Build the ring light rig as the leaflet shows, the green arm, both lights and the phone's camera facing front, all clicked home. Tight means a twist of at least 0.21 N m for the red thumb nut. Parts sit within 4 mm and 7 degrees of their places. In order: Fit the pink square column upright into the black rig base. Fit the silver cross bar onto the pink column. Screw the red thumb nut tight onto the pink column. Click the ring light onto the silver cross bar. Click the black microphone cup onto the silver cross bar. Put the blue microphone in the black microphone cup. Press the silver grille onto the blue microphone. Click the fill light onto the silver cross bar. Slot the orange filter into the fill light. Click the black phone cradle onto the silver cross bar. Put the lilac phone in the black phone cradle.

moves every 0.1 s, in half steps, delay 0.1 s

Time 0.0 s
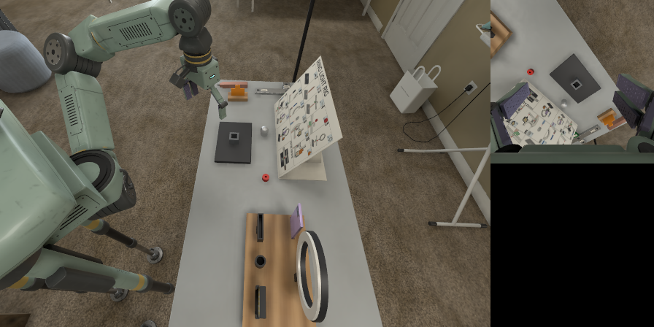C556 R472607373500600500426500567120e388578385

hold
R500496500
R500482500e500482500
R500466500e500464500
R500454500e500456500
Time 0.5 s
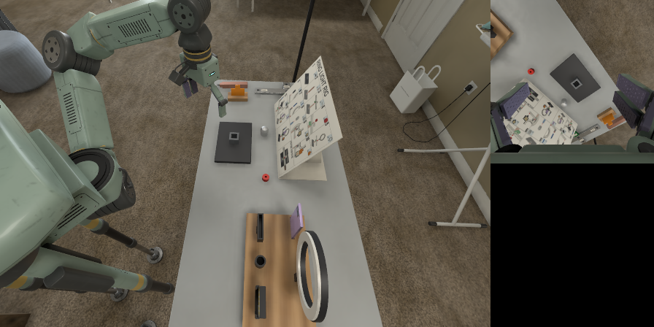C556 R472603373500600500426500567120e388574385

R500448500e503454499
R500452500e501456498
R500458500e500460500
R500462500e500462500
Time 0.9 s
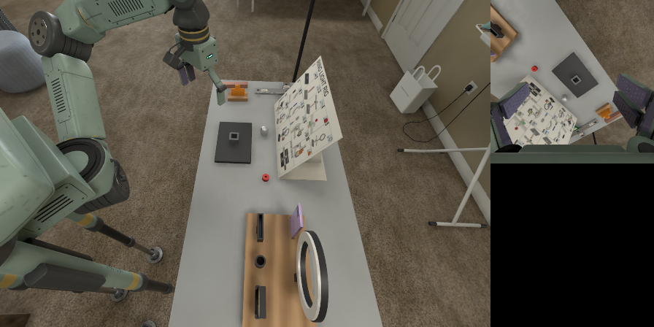C556 R472592373500600500426500567120e389565385

R500462500e500460500
R500468500e497464501
R500480500e496472503
hold
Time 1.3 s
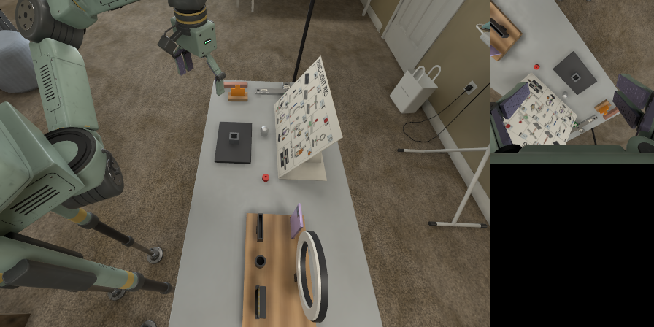C556 R472586373500600500426500567120e389558385

hold
hold
hold
hold
B500501499
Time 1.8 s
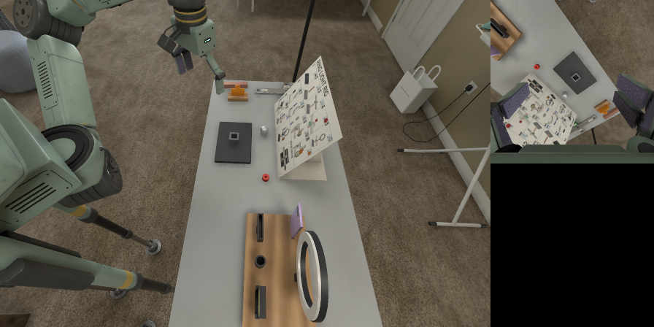C556 R472586373500600500426500567120e388557385

B502504497
B504509494
B506513491
B508517488
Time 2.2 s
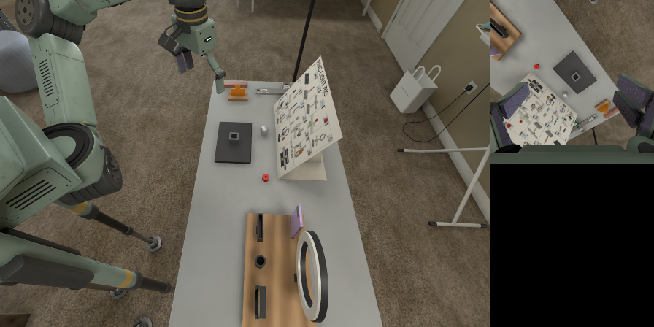C556 R472586374500600500427500568120e389557387

B510522484
B511525481
B513528479
B515532477
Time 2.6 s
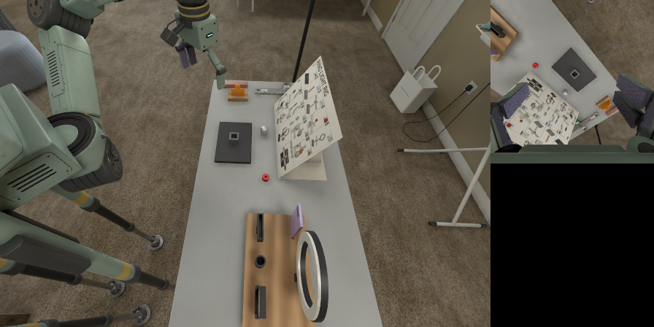C556 R473586380500600500431500572120e391557398

B516535475
B517537474
B519539472
B519540470
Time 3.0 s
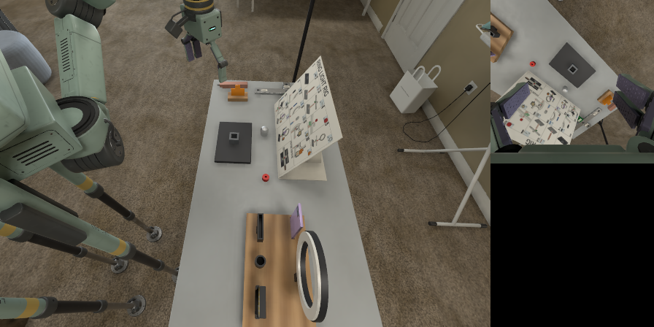C556 R475585388500600500437500578120e394557413

B520542469
B520543469
B520542470
B520542469
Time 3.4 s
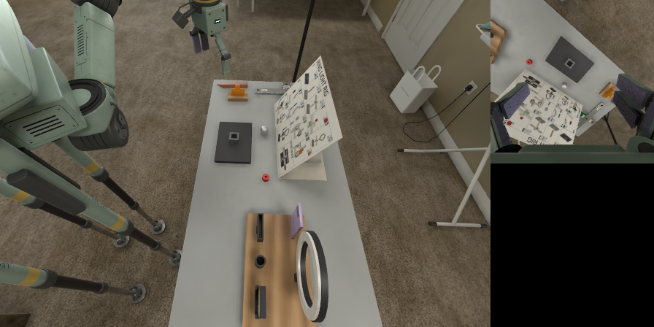C556 R478585397500600500445500583120e400557429

B519541470
B518539471
B518538472
B517536474
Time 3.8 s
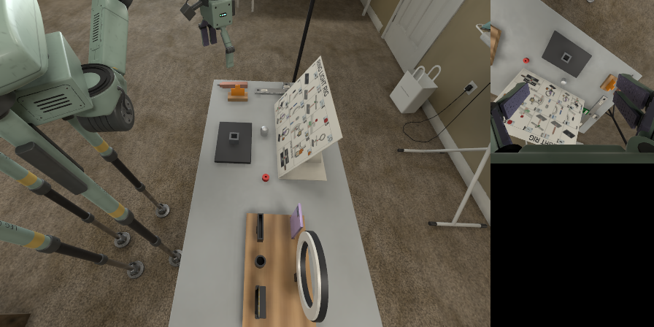C556 R482585405500600500452500588120e407557444

B516534476
B514531478
B513527480
B511523483
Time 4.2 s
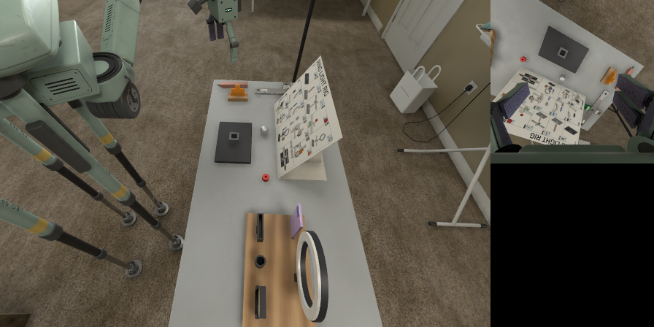C556 R485586411500600500459500591120e414557455

B509519486
B506515489
B505511492
B503507495
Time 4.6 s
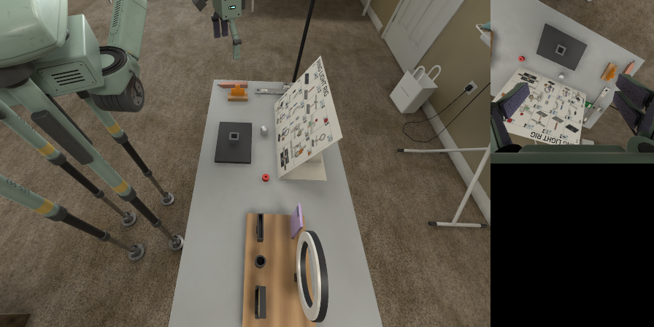C556 R487586414500600500462500592120e417557460

hold
hold
R500500500500498500460
R499510511497490501460
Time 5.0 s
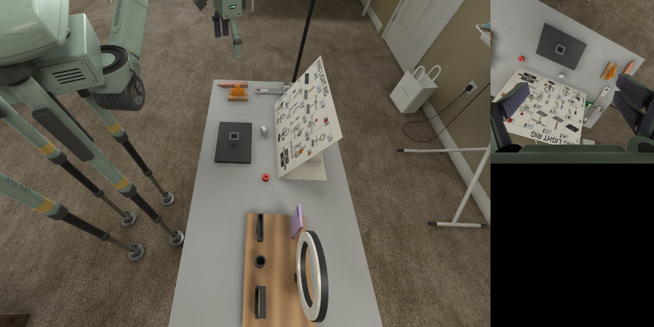C556 R487585414500600500462500593120e417557461

R497522523496478503460
R497540543493458505460
R495556560488440505460
R494566571487430505460
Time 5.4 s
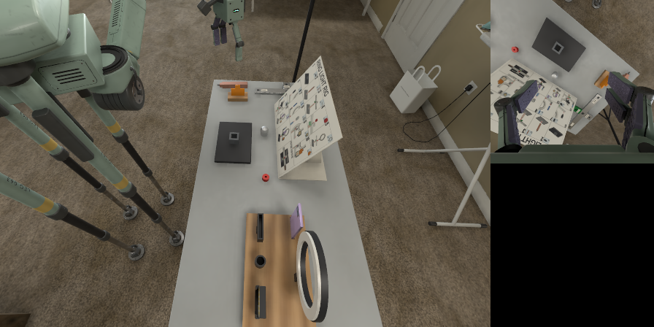C556 R487594423498600494435503576093e410561464

R493566573488428507460e455544525
R495568573488424507462e457548524
R496568572488426507500
R494570575487424505500
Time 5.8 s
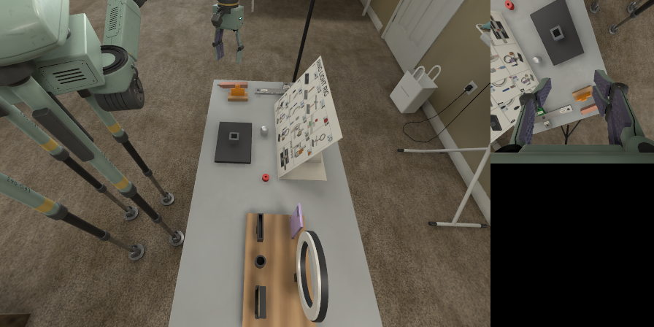C556 R486607437499599484407505536060e403568468

R495568573487426503500
R495568573488426501500
R497568574487426498500e443524499
R495566573489428495500e442524496
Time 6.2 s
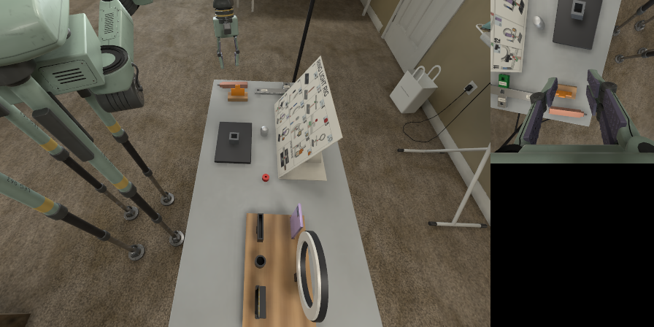C556 R484623454509596475402503479045e391576470

R494566575490426493500
R496568576489424490500
R499568575490426488500
R496568576493426488500
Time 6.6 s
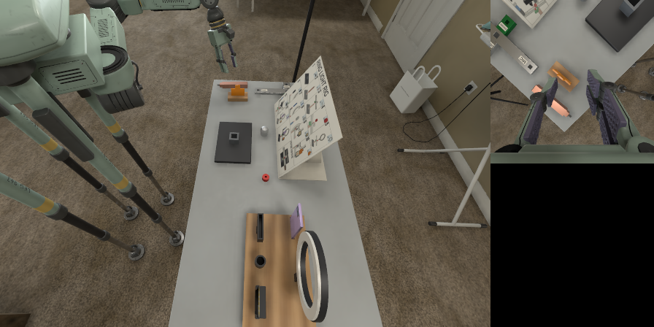C556 R483640472531593478435503424045e376584469

R496568576493426488500
R497566574493426488500
R497566570493430488500
R498566555495446491500
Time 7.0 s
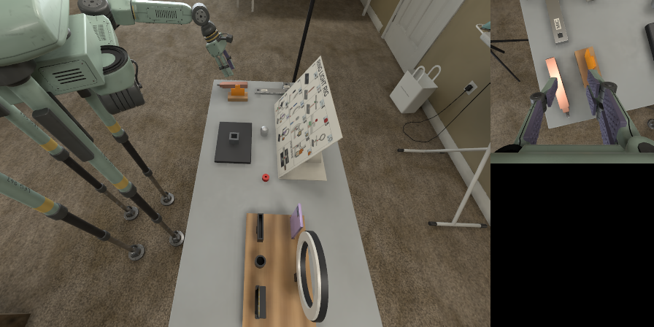C556 R482655489547588494485501401045e368589467

R499564538496464494500
R500552518500482496500
R499540506501494498500
R500520500
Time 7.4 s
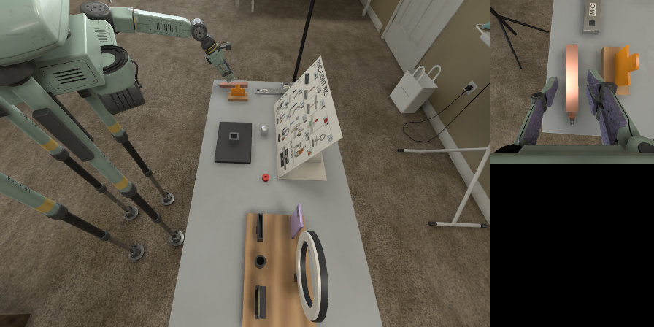C556 R482667494550586501503499400045e367594467

R501506498502500501500
R501500498
hold
hold
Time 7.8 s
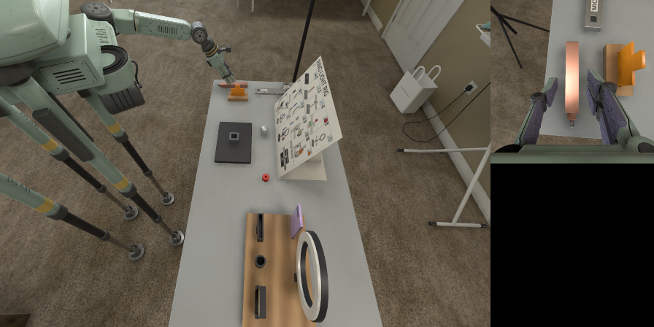C556 R482668494550587501503500400045e367593467

hold
R500516500
R500534500
R502540501
R502538501
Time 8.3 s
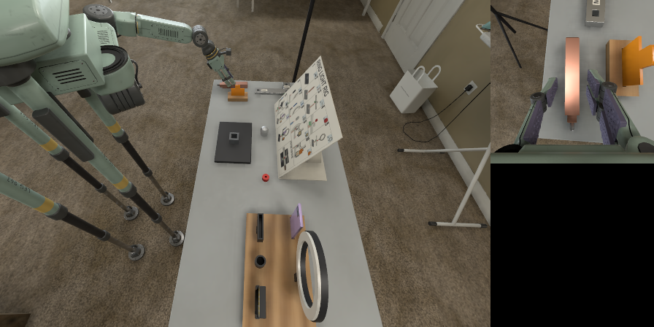C556 R482673494550587501503500400045e368595468

R500522500
hold
hold
R500500500500500500460
R500500500500500500460
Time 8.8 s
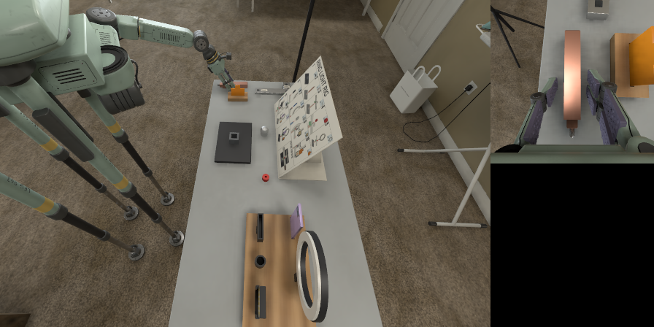C556 R482677494550587501503500400045e369598468

R500500500500500500460
hold
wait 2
R500500500500500500460
R500500500500500500465
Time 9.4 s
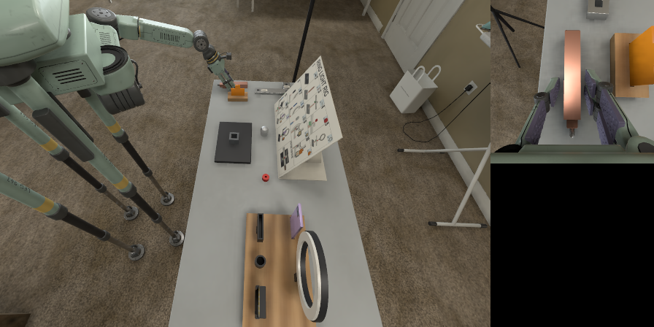C556 R482677494550587501503500400034e369598468

hold
hold
hold
hold
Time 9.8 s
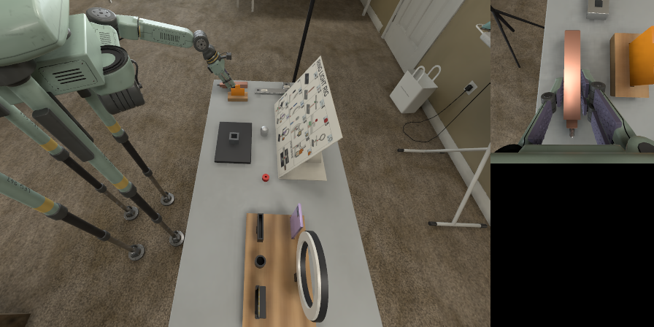C556 R482677494550587501503500400024e369598468

hold
hold
R500486500
R500466500499498502500
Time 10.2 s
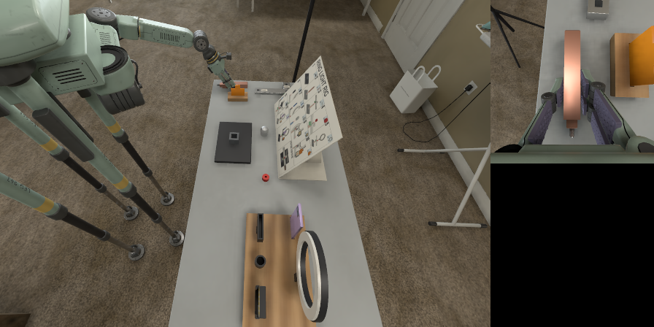C556 R482677494550587501503500400023e369598468

R499440493496494507500
R497420483495486515500
R494402471490476524500
R493392461486468533500e543418494
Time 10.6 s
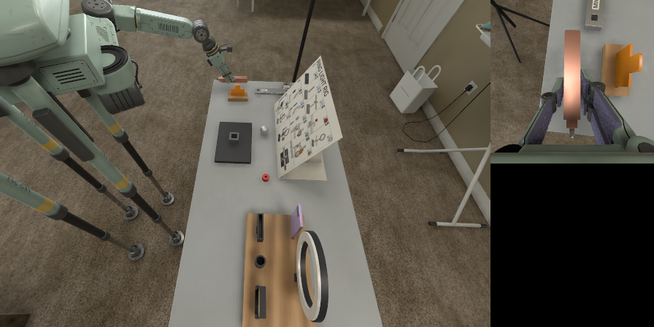C556 R482662492542591503511497401023e372582467

R494388457486464538500e547456503
R494384457485462539500e556476509
R493390454483462539500e565488514
R493394450482464538500e572488513
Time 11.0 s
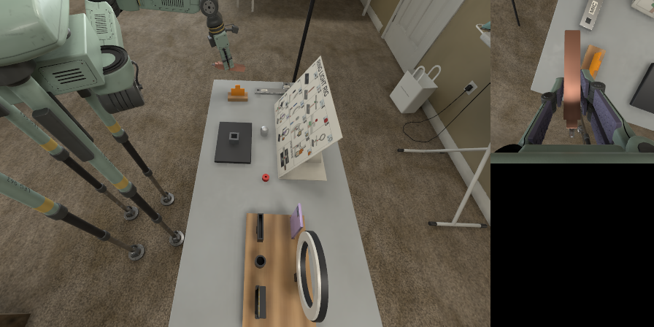C556 R480641484519598501535494407023e380575467

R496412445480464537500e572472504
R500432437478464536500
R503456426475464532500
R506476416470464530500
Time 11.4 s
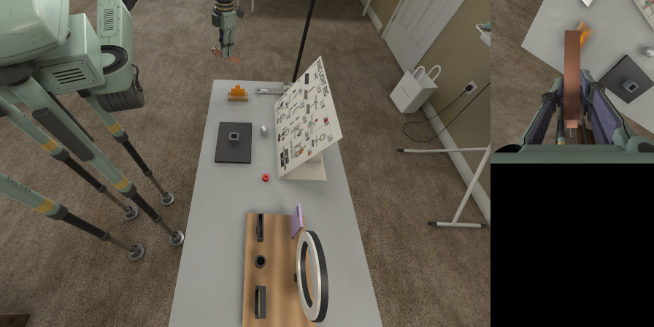C556 R480620469491598485564494423023e397568468

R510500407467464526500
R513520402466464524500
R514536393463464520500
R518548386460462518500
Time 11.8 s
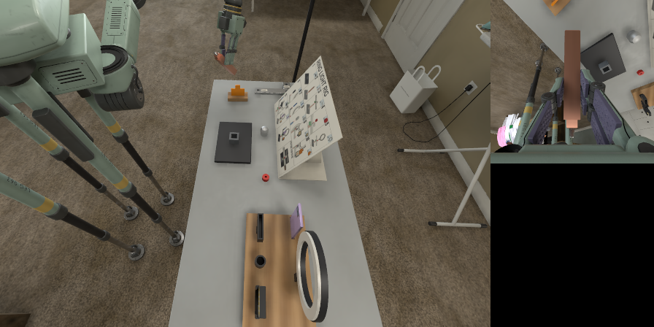C556 R482621448480589458583492445023e404571469

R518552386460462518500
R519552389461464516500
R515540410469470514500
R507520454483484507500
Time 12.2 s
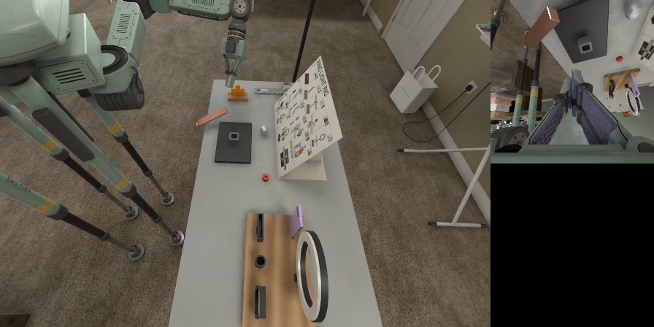C556 R486632424485570430596493472000e406581473

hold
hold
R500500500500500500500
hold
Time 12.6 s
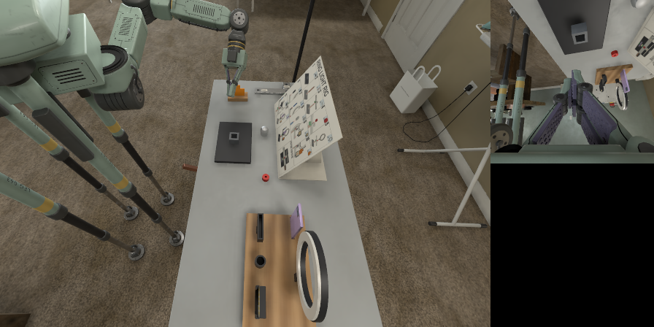C556 R486633421486567427597494476000e405582473

hold
R488500514505502498540
R475500532511504496540
R457502561519506494540
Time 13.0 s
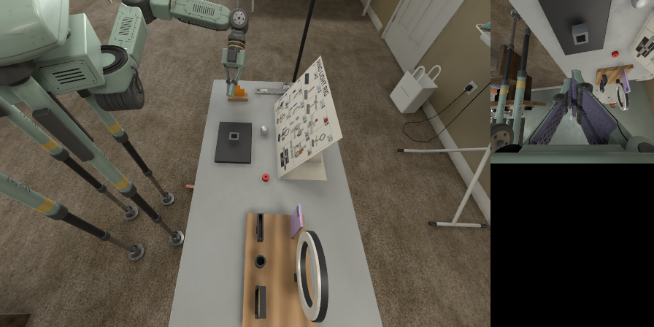C556 R485633423486569429597494475000e403581473

R438502585525508490540
R427502600529510490540
R425502603531512491540
R425502603532512489540
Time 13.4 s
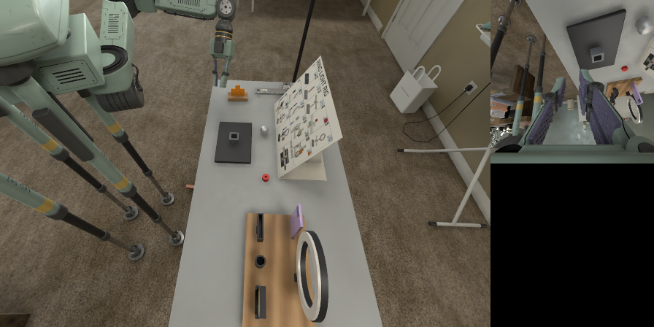C556 R473633439487580442595492469025e391576470

R424502605532512489540
R425502603534512490540
R425502608534512490540
R425502608534512490539
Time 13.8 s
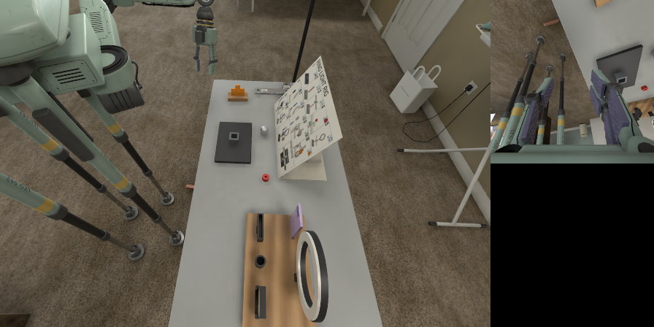C556 R456634462491593464591493459061e374572464

R427500604532512489500
R428500601531510491500
R435502593529510492500
R450502571523508494500
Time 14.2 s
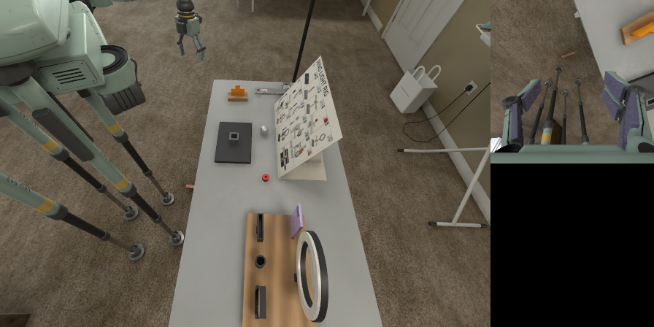C556 R437634487497600491587498450100e356573454

R470500543516504495500
R488500521
R497500505
hold
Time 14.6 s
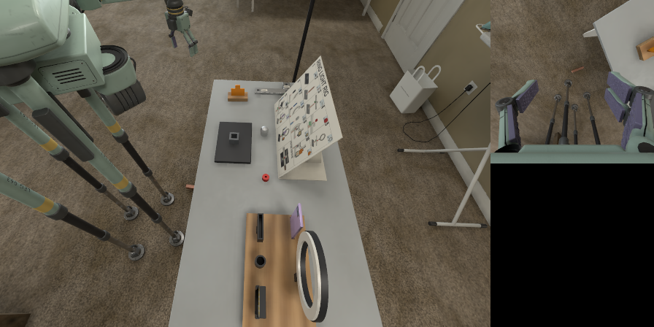C556 R431634496500600500585500447100e352574452

hold
R500502500
R502506501
R502514501e502512501
R500520500e500522500
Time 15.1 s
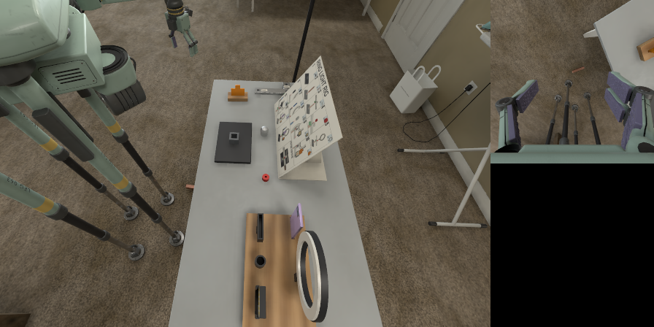C556 R431635496500600500585500447100e352575452

R500524500e500528500
R500530500e500532500
R500538500e500536500
R500542500e500538500
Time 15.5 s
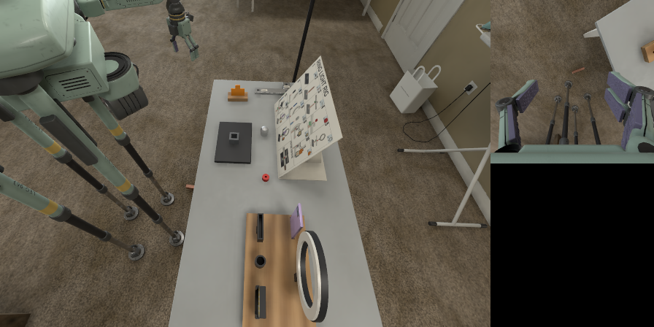C556 R431640496500600500585500447100e352580452

R500548500e500542500
R500548500e500544500
R500544500e500544500
R500544500e500544500
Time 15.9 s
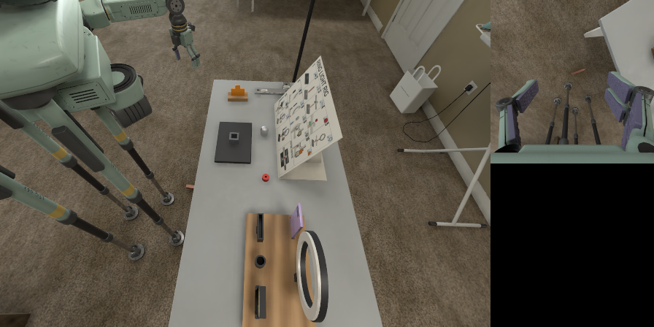C556 R431651496500600500585500447100e352589452

R500544500e500544500
R500542500e500544500
R500542500e500544500
R500546500e500544500
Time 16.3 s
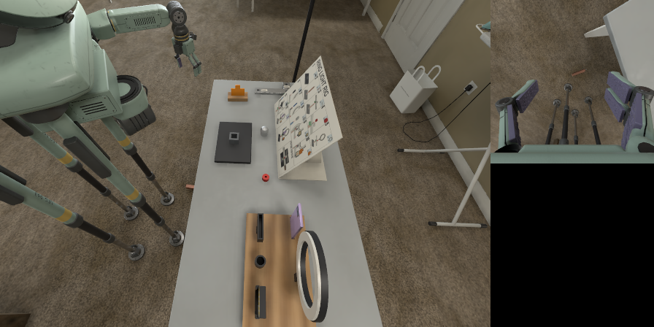C556 R431660496500600500585500447100e352599452

R500542500e500542500
R500540500e500542500
R500542500e500544500
R500546500e500544500
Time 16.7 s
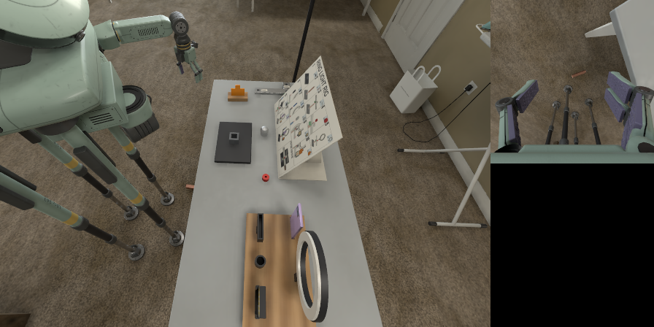C556 R431670496500600500585500447100e352609452

R500542500e500542500
R500540500e500542500
R500540500e500542500
R500542500e500542500
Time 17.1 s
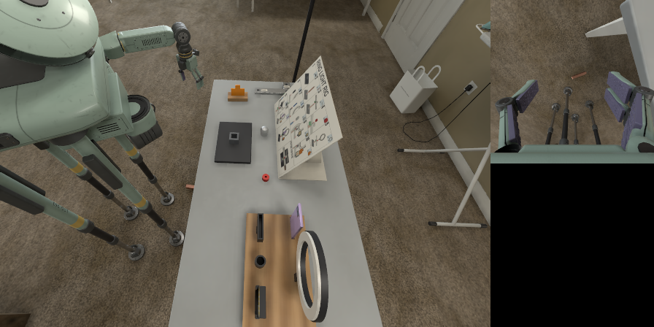C556 R431681496500600500585500447100e352621452

R500544500e500544500
R500540500e500542500
R500544500e500544500
R500544500e500542500
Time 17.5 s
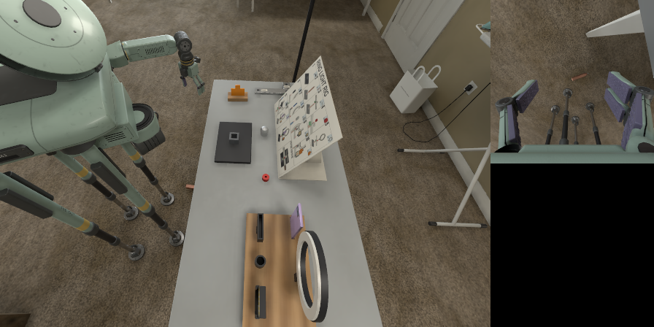C556 R431690496500600500585500447100e352630452

R500542500e500542500
R500542500e500542500
R500540500e500540500
R500540500e500540500
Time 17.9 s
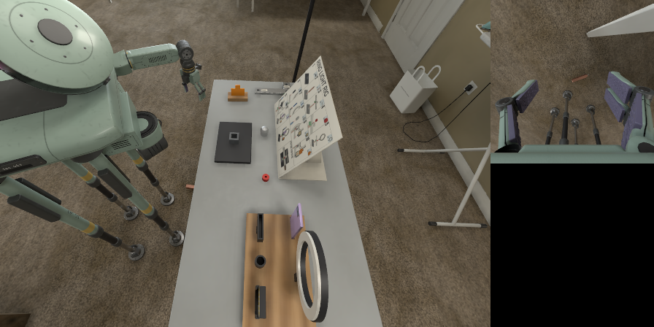C556 R431699496500600500585500447100e352637452

R500542500e500540500
R500540500e500540500
R500536500e500538500
R500538500e500538500
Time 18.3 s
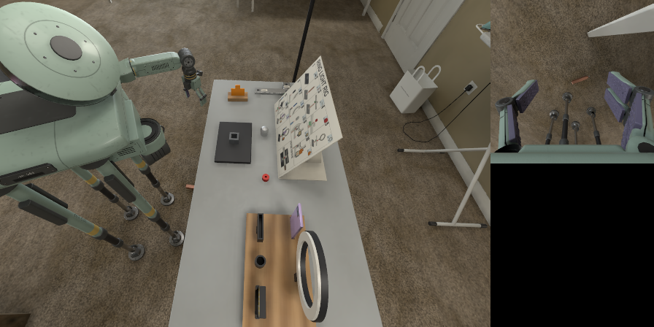C556 R431709496500600500585500447100e352648452

R500540500e500540500
R500540500e500540500
R500540500e500540500
R500540500e500540500
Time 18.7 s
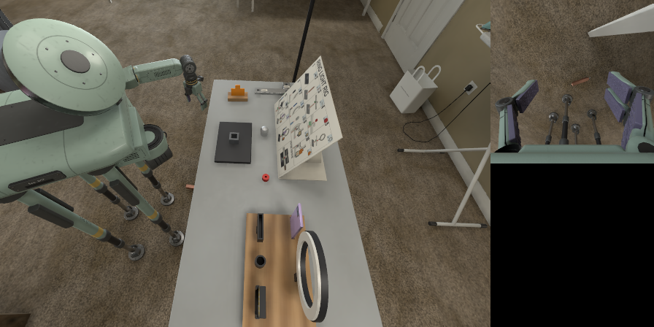C556 R431717496500600500585500447100e352657452

R500538500e500540500
R500540500e500540500
R500540500e500540500
R500536500e500538500
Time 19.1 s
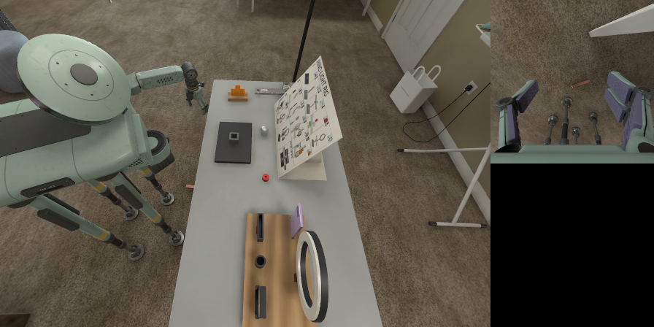C556 R431725496500600500585500447100e352664452

R500532500e501536498
R500526500e501532498
R500518500e501524498
R500514500e500516500
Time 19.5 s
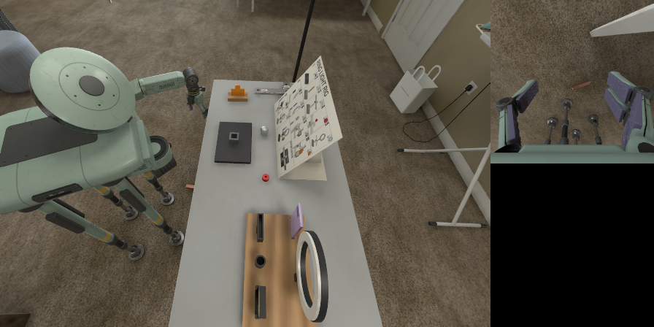C556 R431733496500600500585500447100e352673452

hold
hold
hold
hold
R500506500
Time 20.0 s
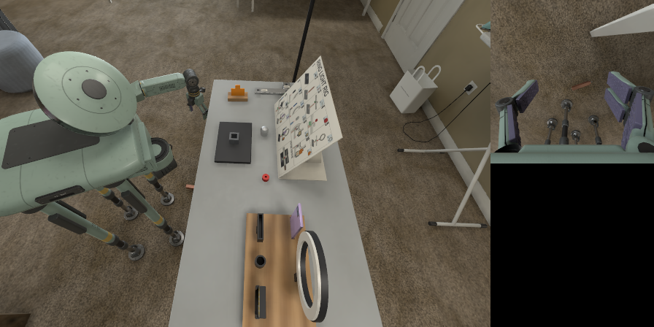C556 R431734496500600500585500447100e352674452

R500518500e500516500
R501532498e500532500
R501544498e500542500
R500550500e499546502
